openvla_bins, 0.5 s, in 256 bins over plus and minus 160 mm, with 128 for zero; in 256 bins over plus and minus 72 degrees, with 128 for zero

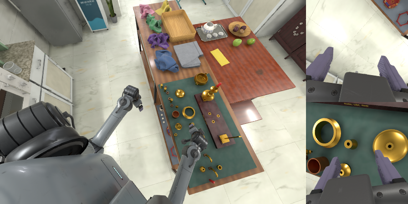R 297 200 826, 24 -5 97, 59 80 -11, 72. L -122 21 864, 0 37 93, 70 67 -26, 94. Base. Camera 977, 0 -37 -93

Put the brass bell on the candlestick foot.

63 130 164 135 144 87 196 128 128 128 128 128 128 255 128 128 128
